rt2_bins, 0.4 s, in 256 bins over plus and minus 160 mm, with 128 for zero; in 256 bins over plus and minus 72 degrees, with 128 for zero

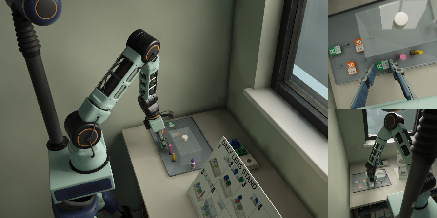R 376 226 30, 20 1 -98, 2 -100 0, 45. Base. Camera 63 -978 1110, 22 79 -58, 96 -29 -4

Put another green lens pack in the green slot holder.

0 125 128 146 128 128 133 182 128 128 128
